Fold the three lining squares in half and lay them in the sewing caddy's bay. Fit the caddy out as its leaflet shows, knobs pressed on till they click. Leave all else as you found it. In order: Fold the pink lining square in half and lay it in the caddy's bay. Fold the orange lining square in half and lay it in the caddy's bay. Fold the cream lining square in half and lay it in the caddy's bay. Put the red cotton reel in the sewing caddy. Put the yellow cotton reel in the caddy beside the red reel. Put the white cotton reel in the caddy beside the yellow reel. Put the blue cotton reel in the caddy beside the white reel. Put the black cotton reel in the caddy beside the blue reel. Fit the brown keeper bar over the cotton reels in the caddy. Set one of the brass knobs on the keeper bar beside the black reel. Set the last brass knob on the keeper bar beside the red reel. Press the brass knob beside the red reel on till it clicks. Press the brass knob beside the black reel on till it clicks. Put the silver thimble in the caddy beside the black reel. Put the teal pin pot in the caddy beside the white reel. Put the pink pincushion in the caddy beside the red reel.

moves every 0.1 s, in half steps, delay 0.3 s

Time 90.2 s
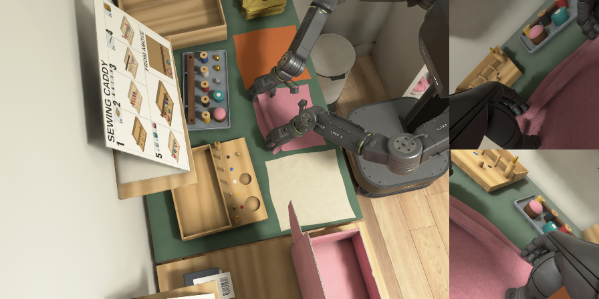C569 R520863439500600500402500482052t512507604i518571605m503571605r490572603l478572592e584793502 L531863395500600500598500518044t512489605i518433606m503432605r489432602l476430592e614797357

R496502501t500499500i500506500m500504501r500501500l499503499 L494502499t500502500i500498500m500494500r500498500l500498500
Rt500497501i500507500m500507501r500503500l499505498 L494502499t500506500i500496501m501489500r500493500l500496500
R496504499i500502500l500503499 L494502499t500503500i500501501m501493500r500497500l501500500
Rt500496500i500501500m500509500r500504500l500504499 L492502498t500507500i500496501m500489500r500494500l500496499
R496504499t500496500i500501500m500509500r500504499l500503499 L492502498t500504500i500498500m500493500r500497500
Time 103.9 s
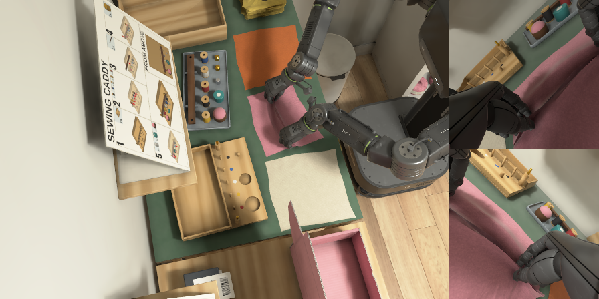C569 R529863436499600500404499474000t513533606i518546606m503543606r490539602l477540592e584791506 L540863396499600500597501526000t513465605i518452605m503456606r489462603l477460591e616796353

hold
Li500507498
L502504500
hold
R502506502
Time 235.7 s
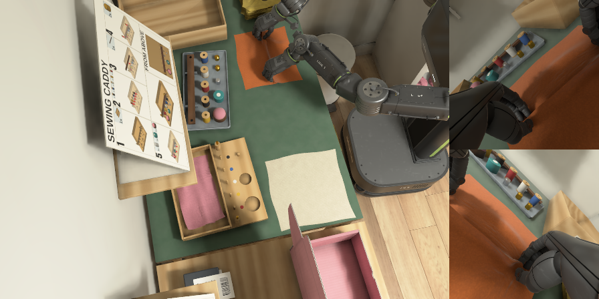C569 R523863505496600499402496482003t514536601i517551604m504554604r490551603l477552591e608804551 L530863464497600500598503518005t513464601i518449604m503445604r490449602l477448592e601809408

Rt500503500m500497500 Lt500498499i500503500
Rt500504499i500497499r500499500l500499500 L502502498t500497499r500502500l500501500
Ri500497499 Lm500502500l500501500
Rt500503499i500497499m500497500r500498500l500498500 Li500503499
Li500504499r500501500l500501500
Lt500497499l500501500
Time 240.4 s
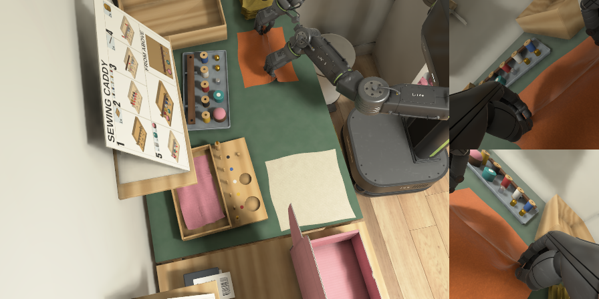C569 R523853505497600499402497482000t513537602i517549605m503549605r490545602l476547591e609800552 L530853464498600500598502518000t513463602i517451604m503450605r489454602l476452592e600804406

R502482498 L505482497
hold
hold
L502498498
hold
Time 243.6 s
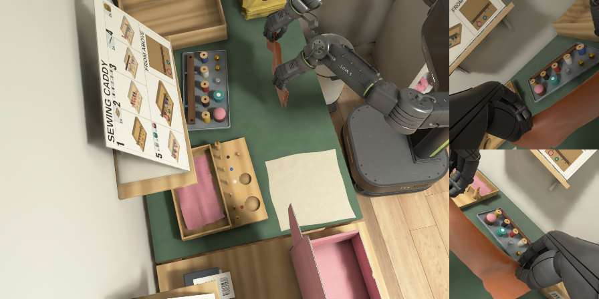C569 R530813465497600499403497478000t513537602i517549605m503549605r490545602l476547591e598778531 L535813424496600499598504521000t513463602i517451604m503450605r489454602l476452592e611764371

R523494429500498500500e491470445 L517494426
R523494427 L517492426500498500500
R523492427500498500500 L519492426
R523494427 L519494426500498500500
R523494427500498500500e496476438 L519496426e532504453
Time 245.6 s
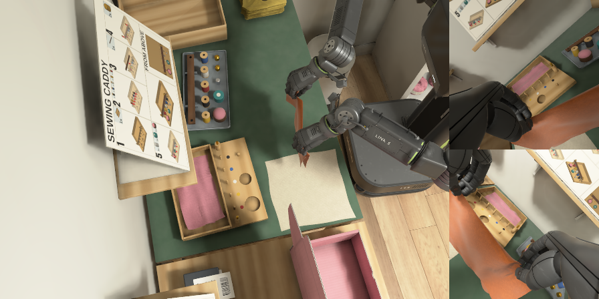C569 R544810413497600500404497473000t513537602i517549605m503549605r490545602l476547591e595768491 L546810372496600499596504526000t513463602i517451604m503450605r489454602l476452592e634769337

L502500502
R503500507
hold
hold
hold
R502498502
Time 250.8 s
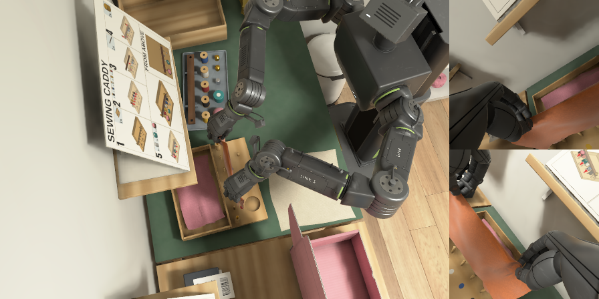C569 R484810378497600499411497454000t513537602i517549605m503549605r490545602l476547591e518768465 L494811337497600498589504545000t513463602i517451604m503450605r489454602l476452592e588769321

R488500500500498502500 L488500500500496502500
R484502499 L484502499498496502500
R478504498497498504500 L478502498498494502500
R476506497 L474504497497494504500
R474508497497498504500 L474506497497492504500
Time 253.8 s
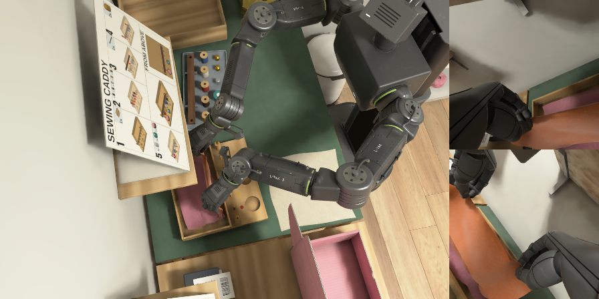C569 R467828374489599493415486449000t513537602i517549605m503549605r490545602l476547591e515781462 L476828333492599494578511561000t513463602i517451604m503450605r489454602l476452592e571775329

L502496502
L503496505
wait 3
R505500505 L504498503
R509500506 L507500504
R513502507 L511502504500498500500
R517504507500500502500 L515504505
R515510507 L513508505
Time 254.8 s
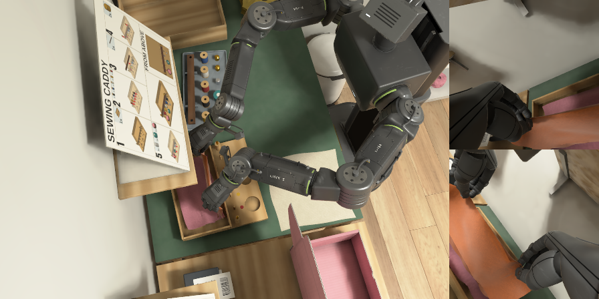C569 R468828374489599493415486449000t513537602i517549605m503549605r490545602l476547591e515781462 L477828334492599494578511561000t513463602i517451604m503450605r489454602l476452592e571775328

R509514506500500502500 L509514504500498500500
R504516503500500502500 L502518502498498502500
R496516501497500504500 L496518499
R490516500 L490516500497498504500
R486514499497500504500 L484512497497496504500
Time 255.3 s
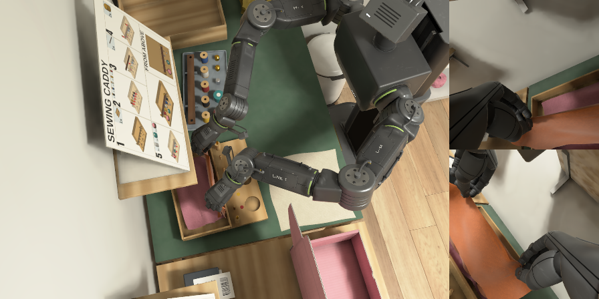C569 R470830374487599493415485449000t513537602i517549605m503549605r490545602l476547591e514781463 L478830334492599493577511563000t513463602i517451604m503450605r489454602l476452592e572776327

R482512498497500504500 L482512498497496504500
R482512498497500505500 L482510498e478504516
R484512497 L484512497497498504500
R486514497497500505500 L486514497497498504500
R486514497497500505500 L486514497497498504500
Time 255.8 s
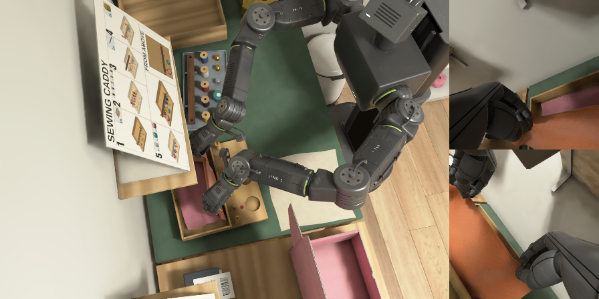C569 R466834374485598491416482449000t513537602i517550605m503549605r490545602l476547591e514784462 L475833333490599491576513564000t513463602i517451604m503450605r489454602l476452592e569778329

R486516499497500505500 L486516497497498504500
R486516499497500505500 L486516499495498503500
R486516499 L486516499
R486516499497500504500 L488516500497498504500
R486516499497500505500 L486514497
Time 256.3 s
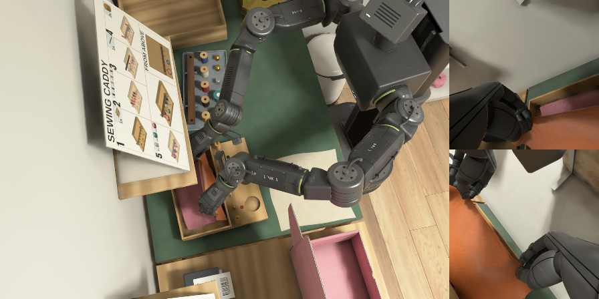C569 R463837373481598489417479449000t513537602i517550605m503549605r490545602l476547591e514786461 L472837332488599489575516565000t513463602i517451604m503450605r489454602l476452592e566780331

R486516499 L486514497
R486516499497498505500 L486516499498500502500
R486516499 L488516500497500504500
R488516500497498505500 L488516500
R488516498 L488516498497498504500
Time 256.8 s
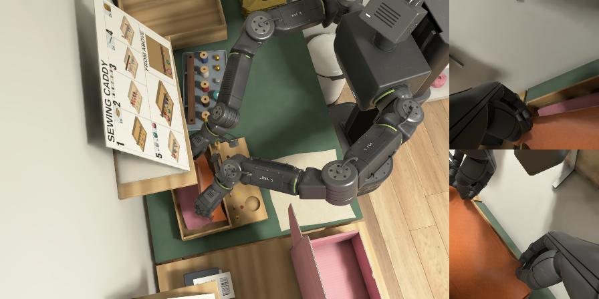C569 R459841372479597487417475450000t513537602i517550605m503549605r490545602l476547591e514790460 L468840331487598488574518565000t513463602i517451604m503450605r489454602l476452592e564782333

R488516500497500505500 L488516498
R486516499 L486516499498498502500
R486516499495500503500 L486516499497500504500
R488516500497498505500 L486516499
R488516500497498505500 L488516498497500504500
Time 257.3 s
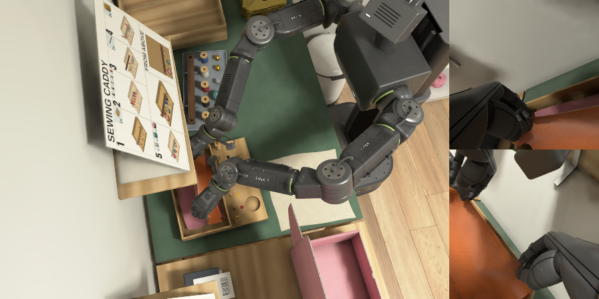C569 R456844371476596486419472449000t513537602i517550605m503549605r490545602l476547591e515793458 L465844330485598487573520565000t513463602i517451604m503450605r489454602l476452592e561785335

R488518500497498505500 L488514498
R488518498495500505500 L488516498495500503500
R488516498495500505500 L486516497
R488516500495500505500 L488516500495502505500
R488516500497498505500e506532493 L488516500
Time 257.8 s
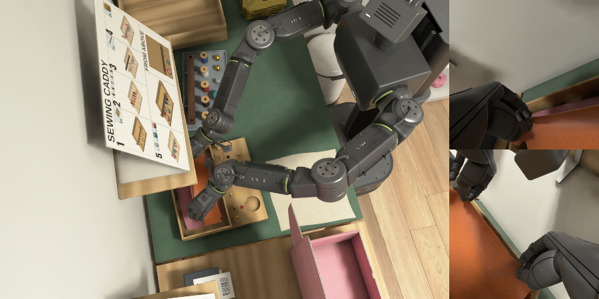C569 R453848370473595483420468449000t513537602i517550605m503549605r490545602l476547591e515797456 L462848330483597485572523565000t513463602i517451604m503450605r489454602l476452592e559788337

R488516500496498507500e505538495 L488516500497502505500
R488516500496498507500e504538489 L488516498497502504500
R488516500494500507500e506534489 L488518498495502503500
R488518500495500505500e510532490 L488518500495502503500
R490516500495500505500e509532487 L488516500495502505500
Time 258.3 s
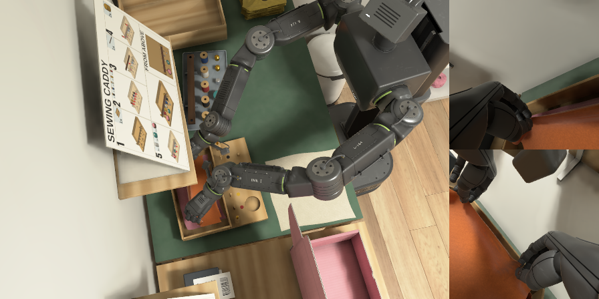C569 R450852369469593480422463449000t513537602i517550605m503549605r490545602l476547591e516802455 L459852329480596483572526564000t513463602i517451604m503450605r489454602l476452592e557792339

R490516500497500505500e511530486 L490514498
R492512500497500505500e511528488 L492514498497502504500
R494510501e511526488 L492510500
R496506501497500504500 L494506501
hold
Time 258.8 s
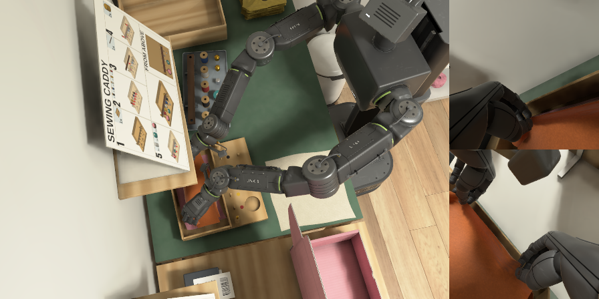C569 R447855368466591478423459450000t513537602i517550605m503549605r490545602l476547591e517808453 L456856328478596481573530562000t513463602i517451604m503450605r489454602l476452592e555795341

L502500500500500502500
hold
hold
hold
L502498502
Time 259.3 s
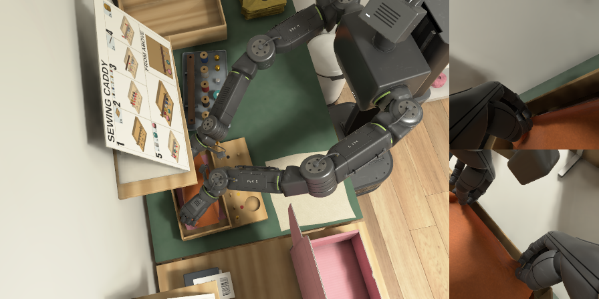C569 R446856368464591477424458451000t513537602i517550605m503549605r490545602l476547591e518810453 L455857328477595480573530562000t513463602i517451604m503450605r489454602l476452592e554796342

hold
R505498505
hold
hold
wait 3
L502498502498502500500
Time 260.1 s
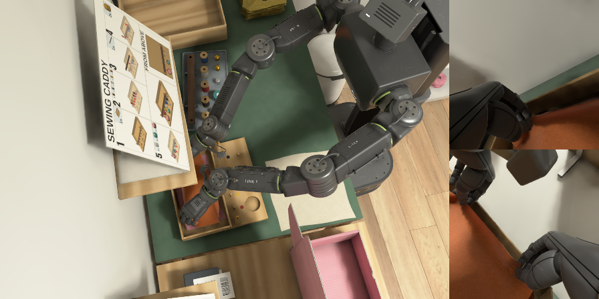C569 R446856368464591477424458451000t513537602i517550605m503549605r490545602l476547591e518810453 L455857328477595480573531561000t513463602i517451604m503450605r489454602l476452592e554796342

R502500502500500502500 L502498502498504500500
R500500502499502504500 L500500502498508502500
R498502502497502504500 L498500500497510504500
R498502502497504505500 L496502499497512504500
R498502502497504505500 L496502499497512504500
R498502502 L496500499497510504500
R497500504497502504500 L498500502499508504500t501496499i500504499
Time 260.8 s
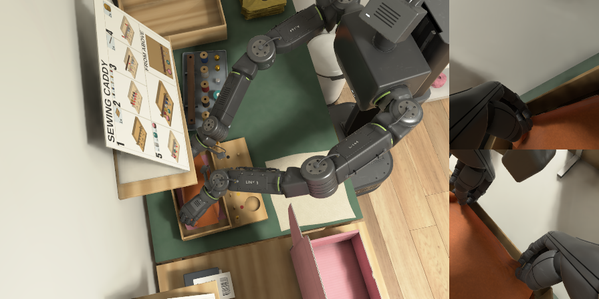C569 R445857368462590477424456452000t513537602i517550605m503549605r490545602l476547591e518811452 L454857328474595480576532557000t513463602i517451604m503450605r489454602l476452592e555797341

Rt500500499i500498500m500501500r500503501l500503501 L500498502t501500500i500501500m500499500r500497500l500497500e495500503
Rt499491501i500504500m500505500r500509501l500508501 L502498502t500509502i500496501m500495500r500492500l499492501
Rt499485502i500507500m500508500r500510500l500511500 Lt500515502i500492501m500493500r500490500l500491500
Rt499485503i500508501r500510500l501508500 Lt499514502m500493501r500491500l501492500
Rm500505501l501506499 Ll501495500
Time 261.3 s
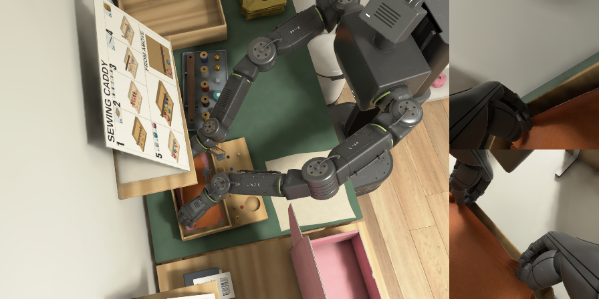C569 R444857368460588476425453454002t513536602i517550605m503550605r490548602l476550592e519812452 L453857327472594481578534553002t513465602i517451604m503449605r489451602l476449592e555797341

R504498503 Lm500498500
Rt500499500 Lt500502500
hold
hold
hold
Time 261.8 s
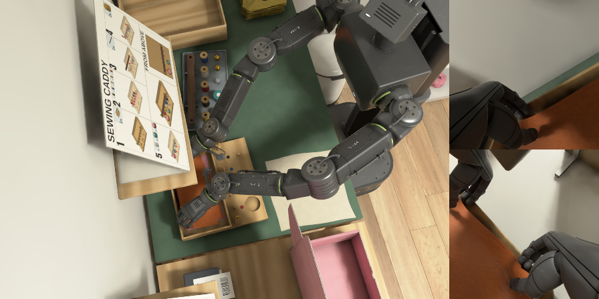C569 R444857368460588476425453454024t512521605i517558606m503558605r489558602l477560591e519812452 L453857327472594481578534553023t512479604i517443605m503442605r489442602l477441592e555797341

hold
R504490503 L504490503
R505480503 L504480503500498498500
R505468505500500498500 L503468505
R507458506501502496500 L505458505501498496500
R512450511504504493500 L508452510503500495500
R520446514507506487500t500499500i500501500m500501500r500501500 L513446515504504493500t500501500i500498500m500499500r500499500l500499500
R528446524509506484500 L522446523506506491500
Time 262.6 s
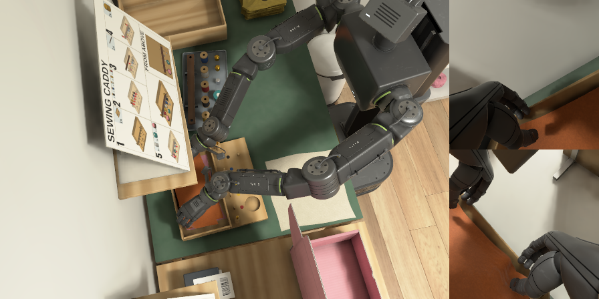C569 R444853368460589476424454454024t512521605i517558606m503558606r489558602l477560591e518809453 L453853327473594481578533553024t512479604i517443605m503442605r489442602l477441592e555794340

R534448531510508482500t500498500r500501500l500501500 L528446532506508489500t500502500i500497500m500498500r500498500l500497500e516454489
R543452541510508482500t500498500i500502500m500502500r500502500l500502500 L535450540506508489500e519456487
R545454548510508480500m500501500 L540454545507508487500t500503500i500497500m500497500r500497500l500497500
R546460554510508480500t500497500i500503500m500503500r500503500l500503500 L540460547507508487500
R546466554510508480500t500498500i500501500m500501500r500501500l500501500 L539464549506510489500t500503500i500498500m500498500r500497500l500498500
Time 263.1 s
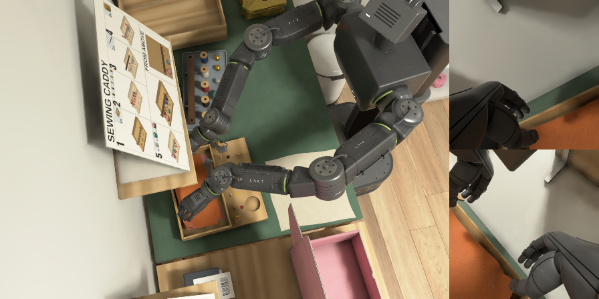C569 R450843372469594483418465456026t512520605i517559606m503559606r489559602l477561591e514801459 L458843332478596485582526551028t512480604i517440605m503440605r489440602l477438592e559786337

R542472553510510482500t500497500i500503500m500503500r500503500l500503500 L535472548506512489500i500498500m500498500l500498500
R539478551507514485500i500501500m500501500r500501500l500501500 L533478548506516489500t500503500i500498500m500498500r500498500l500497500
R535480550505518487500t501497500i500503500m500503500r500503500l500504500 L529482547504520491500i500498500m500498500r500498500
R535484550504518489500t501499500i500501500m500501500r500501500l500501500 L527484546504522491500t500503500i500498500m500498500r500498500l500497499
R533486549504520489500t500496500i500504500m500504500r500504500l500504500 L527484548504522493500t501503500i500498500m500497500r500497500
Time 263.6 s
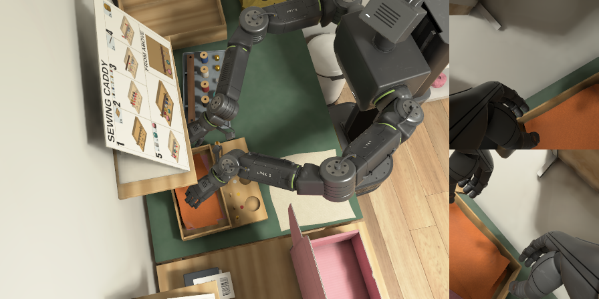C569 R459836383481598491411478460033t512517605i517562606m503562606r489563602l477564591e511794470 L465836342485598491587517546034t512484604i517437605m503437605r489437603l477435592e563780334

R532486551504520489500t500498500i500501500m500501500r500501500l500501500 L525486550504522491500i500498500l500498500e509486498
R532488551502520488500t500496500i500504500m500504500r500504500l500504500e498470528 L524486552502524490500t500503500i500497500m500497500r500497500l500497500e506484501
R530488553502520488500t500499500i500501500m500501500r500501500l500501500e502458531 L524488552502524490500
R528490555502520490500t500497500i500503500m500503500r500503500l500503500e504450529 L522488553502524492500t500502500i500497500m500498500r500498500l500498500
R527490557504520491500e506452530 L521490555504524493500
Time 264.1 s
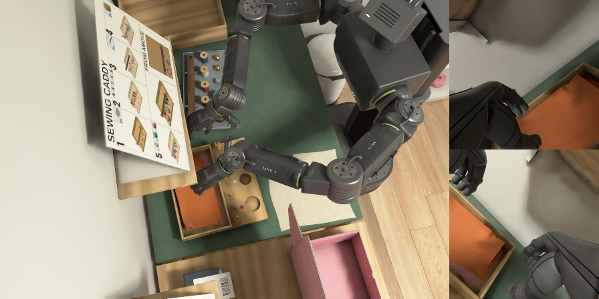C569 R466834393488599495405487472039t513513605i517565606m503565606r489566602l477568591e510789477 L471834352490599495594511532041t513488604i517434605m503433605r489433602l477431592e566777332

R527492557504520489500e507452524 L521492555504524493500t500501500i500499500
R527492557504520489500e509454526 L519494557504524493500
R524494554502520490500e510456522 L518494553502522492500
R521496549502516492500e512456521 L515496548502518492500
R515498538502512492500e510466510 L511496537501514494500
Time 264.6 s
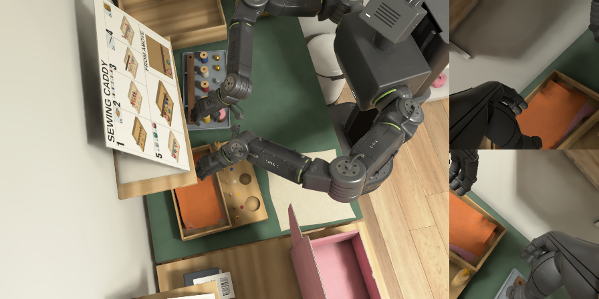C569 R472832404494600498401494486045t512511605i517568606m503568606r489569602l477570591e511779483 L475832363495600498599505515046t513490604i517431605m503432605r489431602l476429592e567775333

R511498529503510495500e509474508 L509498528503510496500
R507498518e505486503 L507498518
hold
hold
hold
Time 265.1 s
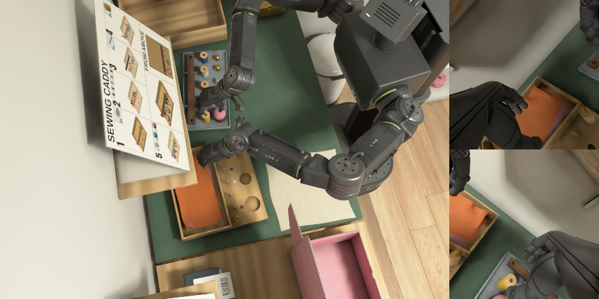C569 R475832412499600500400499495045t512510605i517568606m503568606r489569602l477570591e513772487 L477832370499600500600501505046t513490604i517431605m503432605r489431602l476429592e566774334

hold
hold
hold
R502498498 L502500498
R500500498
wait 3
B499500500
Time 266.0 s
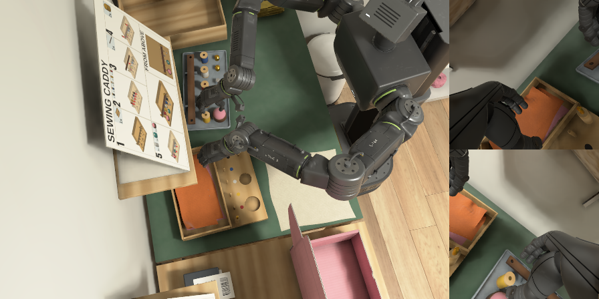C569 R475832412499600500400499495045t512510605i517568606m503568606r489569602l477570591e514772486 L477832370499600500600501505046t513490604i517431605m503432605r489431602l476429592e566774334

B494503502
B484508505
B473513509
B462517512
B454521515
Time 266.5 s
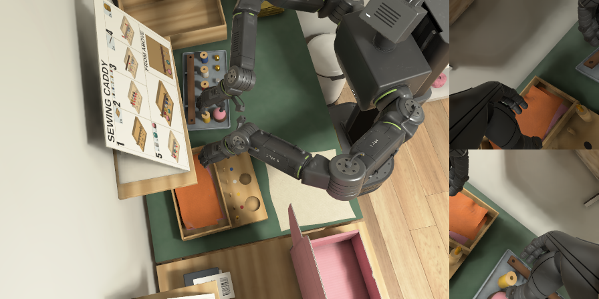C569 R478832411499600500400499495045t512510605i517568606m503568606r489569602l477570591e517772485 L480832369500600500600500506046t513490604i517431605m503432605r489431602l476429592e570774333

B447524517
B444526518
B442527518
R502498500 B443526518
B447525517
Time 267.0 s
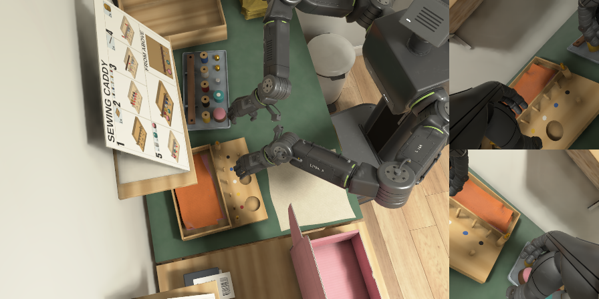C569 R509832399499600500401499489045t512510605i517568606m503568606r489569602l477570591e542772476 L514832358499600500599501511046t513490604i517431605m503432605r489431602l476429592e605774327

B453522515
B460518513
B469514510
B480509506
hold
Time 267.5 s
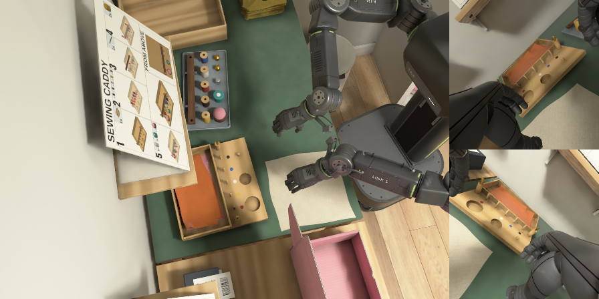C569 R542831388499600500401499483045t512510605i517568606m503568606r489569602l477570591e571772468 L550832348499600500598501517046t513490604i517431605m503432605r489431602l476429592e641774323

hold
hold
hold
hold
hold
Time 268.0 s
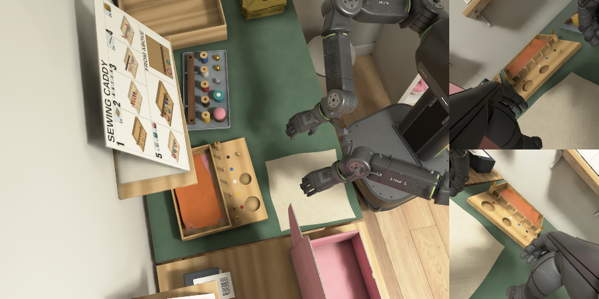C569 R547832387499600500402499482045t512510605i517568606m503568606r489569602l477570591e576772467 L555832347499600500598501518046t513490604i517431605m503432605r489431602l476429592e648775323

hold
hold
R501504496 L501504496
R504510491e504498482 L504510491
R508518481e508492469 L506518481
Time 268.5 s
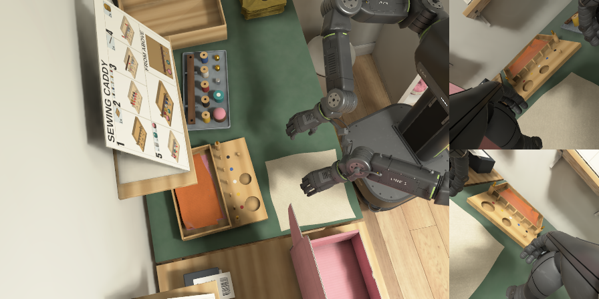C569 R548832387499600500402499482045t512510605i517568606m503568606r489569602l477570591e576772467 L556832347499600500598501518046t513490604i517431605m503432605r489431602l476429592e648774322

R509528473e508498461 L508528473
R511538466 L507538467
R509546463 L507546465
R509552463 L507550465
R511554466 L509554467500502500500
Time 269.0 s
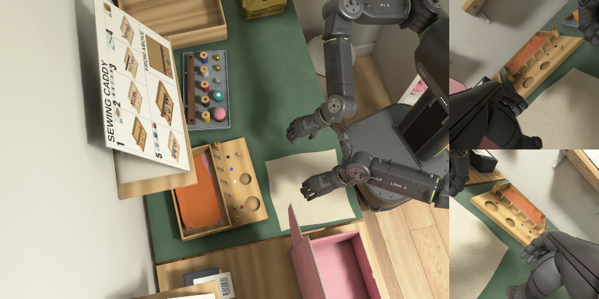C569 R549836383499600500402499482045t512510605i517568606m503568606r489569602l477570591e577771461 L556836342499600500598501518046t513490604i517431605m503432605r489431602l476429592e649777321

R510556471 L508556471
R509558475 L507558475
R508558479498502500500e498550471 L508558479
R506560483 L507558483e494526499
R505558487 L507556487
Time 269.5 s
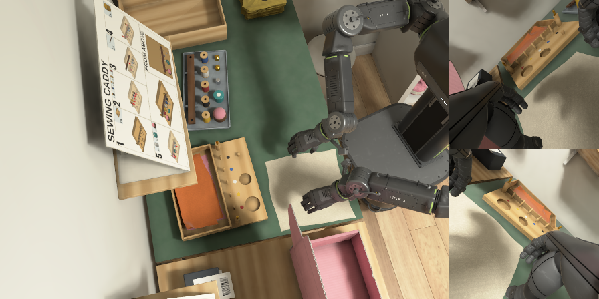C569 R551848376499600500402499482045t512510605i517568606m503568606r489569602l477570591e577778452 L558848335499600500598501518046t513490604i517431605m503432605r489431602l476429592e651783318

R504552491 L504550491
R505540495 L503540495
R502528498 L503530496
R502516500
hold
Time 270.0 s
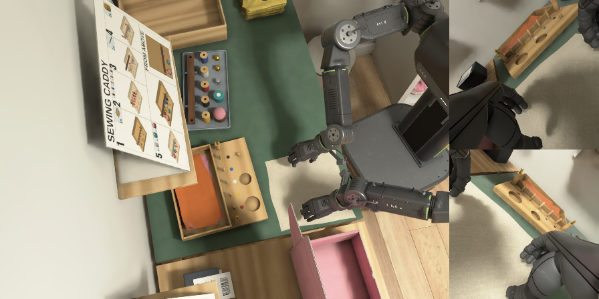C569 R551859373499600500402499483045t512510605i517568606m503568606r489569602l477570591e577786448 L558859332499600500598501517046t513490604i517431605m503432605r489431602l476429592e650789317

L502500502
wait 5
L501498504
hold
hold
hold
R502500502
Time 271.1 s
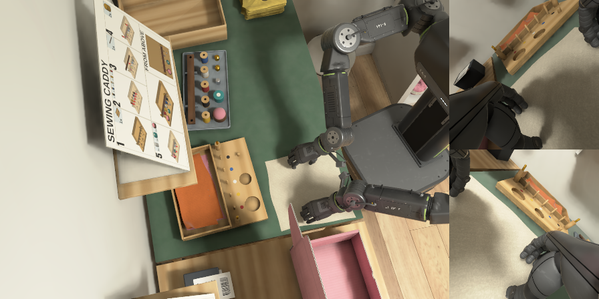C569 R551861372499600500401499483045t512510605i517568606m503568606r489569602l477570591e577788447 L558861332499600500598501518046t513490604i517431605m503432605r489431602l476429592e650790318

R504504503 L502502500
R504508503 L502506500
R504510503 L502510500
R504510503 L502512502
R502510502 L504510503
R502510502 L504510503
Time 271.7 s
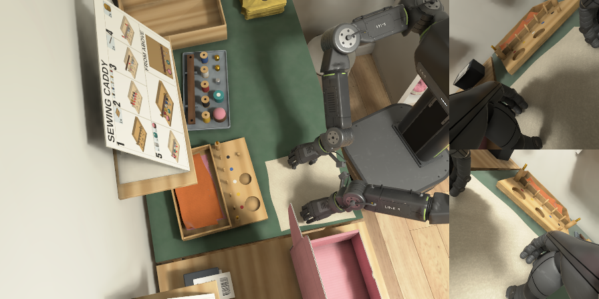C569 R552862372499600500401499483045t512510605i517568606m503568606r489569602l477570591e577788447 L558862332499600500598501518046t513490604i517431605m503432605r489431602l476429592e650790317

Lm501500500
R502508502t500499500 L502508502
Ri500500499
Lt501502501i501501500
R500506502t500498500
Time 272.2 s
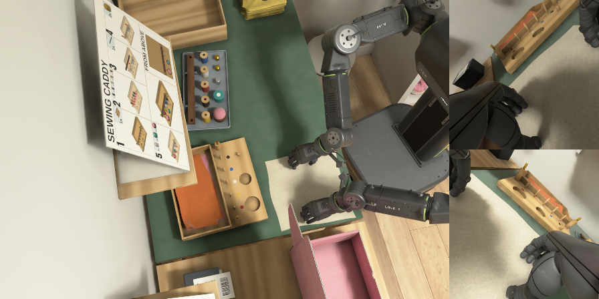C569 R552863372499600499402499483045t512511604i517568605m503569605r489569602l477570591e577789447 L559863332499600500598501518045t512489604i517431605m504431605r489431602l476429592e649791318

Rm501500500
hold
L502508500t502503500
hold
Rt500498500 Li499500500
R502506502
Lt503503501
Rt500503500i500498500m500499500r500495500l500495500 Lt501498500i500502500r500505500l500505500
R502508502t500508500i500496500m500498500r500494500l500494500 Lt501493500i500504500m500502500l500506500
Rt501512499i500494500m500497500 L502506500t501488499i500506500m500503500r500505500
Rt501513499i500494500m500496500 Lt501487499i500506500m500504500
Rt501513499i500495500m500496500r500498500l500498500 Lt501487498i500506499r500503500l500502500
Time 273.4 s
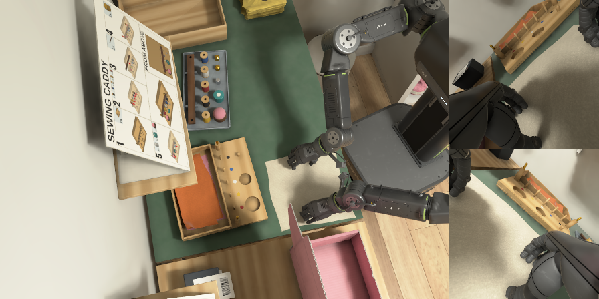C569 R552863373499600500401499483045t513511604i517568605m504569605r489566603l477568591e577789447 L559863332499600500598501517044t512489604i517432605m504432605r489434603l476432592e649791318

R498506502t501510499i500496500m500495500r500497500l500497500 L498508502i500506499m500504500r500504500l500504500
Rt501510498i500496499m500494499r500496500l500496500 L500508502t501495499r500505500l500505500
R500508502t500506499i500497500m500494500r500496500l500496500 Lt500500501
Rt500502500r500496500l500496500 Lt500502501i500502500m500502500r500503500l501503500
Rt499498501i500500501
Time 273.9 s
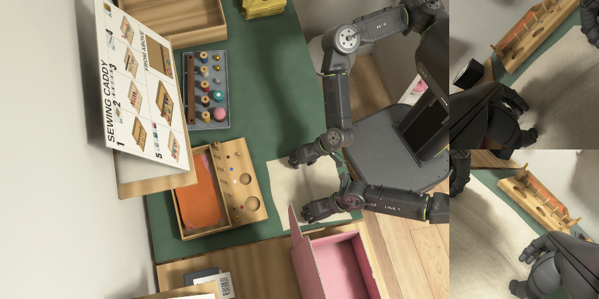C569 R552863372499600500402499483029t513521604i517560605m504566605r489561602l477563591e577789447 L558863332499600500598501518027t513476603i517438605m504436605r489439603l476438592e649791318

Rr500497500l500497500 Lr500502500l500502500
Rt500498501 Lt500504501
Rm500497500r500497500l500498500
Ri500499500 Ll500501500
Rm500497500l500499500
Rt500496501i500501500m500498500r500501500l500501500 Lt500505501r500499500l500499500
R504506503i500501500r500503500l500503500 L504506501m500502500r500496500l500496500
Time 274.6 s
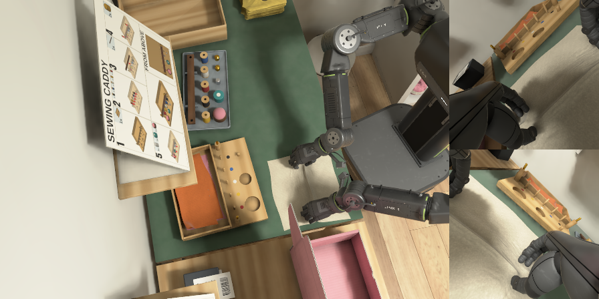C569 R552863372499600499402498483023t513525604i517558605m504561605r489555603l477556591e577789447 L558863332499600500598501518025t513476603i517439605m504438605r489444602l476442592e649791318

R504506503500500500500t499495501r500505500l500505500 Lt500501500m499500500r500499500l500499500
Rt499497501i500499500m500497500r500503500l500503500 Lt500496500i500503500m500501500
Rt499500500m500499500r500497500l500498500 Lt501492499i500505500m500502500
Rt500505499i500496499m500498499l500496500 L504506501500500500500
Rt500509498i500494499m500497499 Lt501492498i500506499m500503500r500502500l500501500
